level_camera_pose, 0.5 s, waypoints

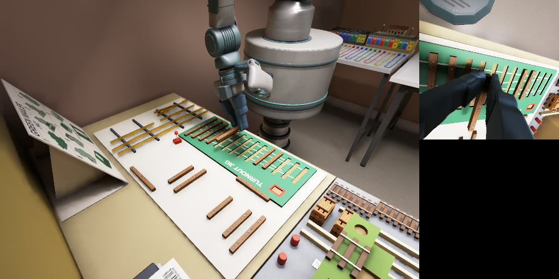R 91 386 579, 24 93 -27, 62 -36 -69, 8. Base. Camera 1126, -1 60 80, 100 2 0
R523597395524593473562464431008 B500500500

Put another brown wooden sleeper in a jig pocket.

R526599406524594475563465431006
